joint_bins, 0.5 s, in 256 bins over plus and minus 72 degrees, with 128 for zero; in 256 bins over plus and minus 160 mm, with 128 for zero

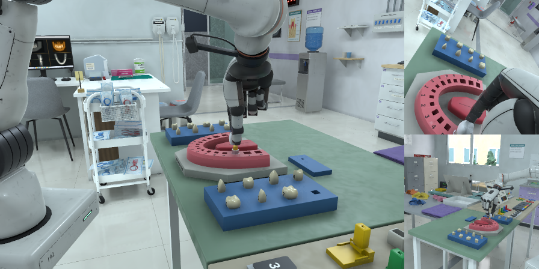R joints -1 15 91 9 95 -131, 565 145 99, 0 0 -100, -9 100 0, 9, tips 22 44 176, 22 85 178, 9 64 89, -14 60 80, -31 60 72. Torso joints 355. Base. Camera 571 -543 301, -12 95 -28, 99 12 -2

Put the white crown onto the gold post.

129 126 134 135 117 137 0 128 128 128 128 128 128 128 128 128 128 128 128 128 128 128 128 128 128 128
